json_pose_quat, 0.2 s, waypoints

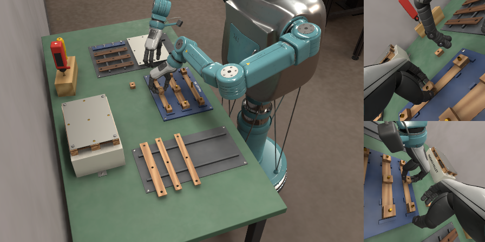R 442 -201 89, 0 0 -100, 82 57 0, 45, tips 15 17 125, 21 77 125, 4 77 125. L 478 -79 38, 0 0 -100, -97 24 0, 17, tips 15 -28 124, 21 -61 125, 4 -59 125. Base. Camera 963 996 1016, -34 -62 -70, -88 48 0
{"right": {"position": [0.442, -0.201, 0.089], "rotation": [0.001, -0.462, -0.887, 0.000], "gripper": 0.045, "thumb": [0.015, 0.017, 0.125], "index": [0.021, 0.077, 0.125], "middle": [0.004, 0.077, 0.125]}, "left": {"position": [0.478, -0.079, 0.038], "rotation": [0.002, -0.615, 0.789, 0.000], "gripper": 0.017, "thumb": [0.015, -0.028, 0.124], "index": [0.021, -0.061, 0.125], "middle": [0.004, -0.059, 0.125]}, "base": [0.000, 0.000, 0.000]}

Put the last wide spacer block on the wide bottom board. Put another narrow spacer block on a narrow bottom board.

{"left": {"position": [0.478, -0.079, 0.027], "rotation": [0.002, -0.615, 0.788, 0.001], "gripper": 0.002, "thumb": [0.016, -0.041, 0.121], "index": [0.021, -0.055, 0.123], "middle": [0.004, -0.053, 0.123]}}
